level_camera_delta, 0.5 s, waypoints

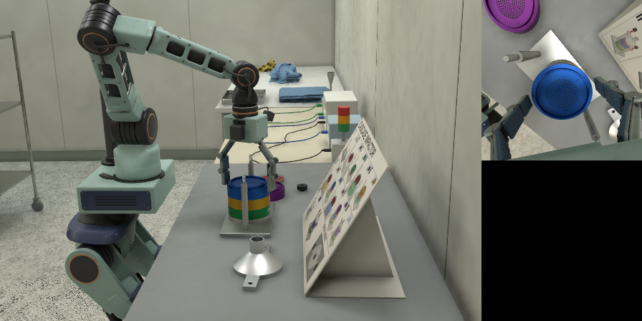R 1 482 1435, 0 100 -1, 85 -1 -53, 123. Base. Camera 1442, -1 28 96, 100 4 0

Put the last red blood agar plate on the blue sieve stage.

R510450560 B500500500
